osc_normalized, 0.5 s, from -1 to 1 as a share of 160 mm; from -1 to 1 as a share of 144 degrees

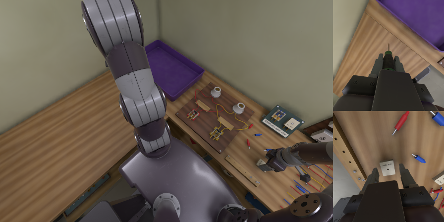R 409 -227 28, 0 -1 -100, 100 -2 0, 60. L 202 584 267, 9 28 -96, 43 -88 -21, 31. Base. Camera -13 48 749, 34 34 -88, 71 -70 0

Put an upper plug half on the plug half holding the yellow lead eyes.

[-0.027, -0.048, -0.133, 0.000, 0.000, 0.000, -0.27, 0.000, 0.000, 0.000, 0.000, 0.000, 0.000, 0.56, 0.000, 0.000, 0.000]
